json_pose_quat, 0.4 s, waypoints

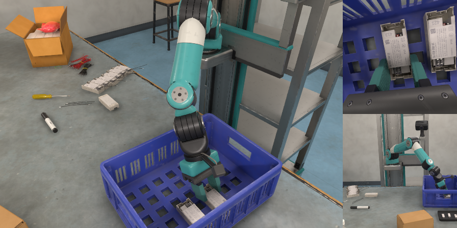R 656 353 797, 2 46 -89, 100 -6 0, 40. Camera 1024 659 1394, -51 -63 -59, -77 63 -1
{"arm": {"position": [0.656, 0.353, 0.797], "rotation": [0.163, -0.708, -0.666, -0.171], "gripper": 0.040}}

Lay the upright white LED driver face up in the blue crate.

{"arm": {"position": [0.656, 0.353, 0.792], "rotation": [0.163, -0.708, -0.666, -0.172], "gripper": 0.056}}
